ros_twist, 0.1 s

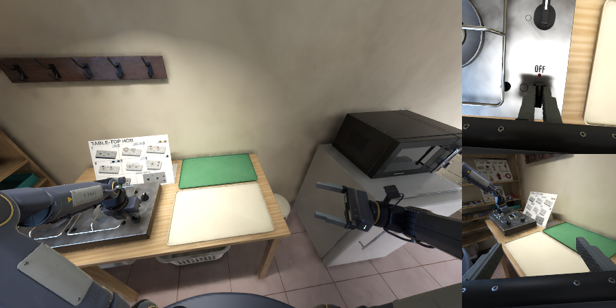R 364 -277 314, 41 90 -12, 91 -41 3, 110. L 416 422 117, 20 3 -98, 17 -99 0, 10. Base. Camera 58 1 727, 79 1 -61, 2 -100 0

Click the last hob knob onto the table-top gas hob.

right_twist: {linear: {x: 0.000, y: 0.000, z: 0.000}, angular: {x: 0.00, y: 0.00, z: 0.00}}
right_gripper: {position: 0.110}
left_twist: {linear: {x: 0.005, y: 0.001, z: -0.029}, angular: {x: 0.00, y: 0.00, z: 0.00}}
left_gripper: {position: 0.000}
cmd_vel: {linear: {x: 0.000, y: 0.000}, angular: {z: 0.00}}
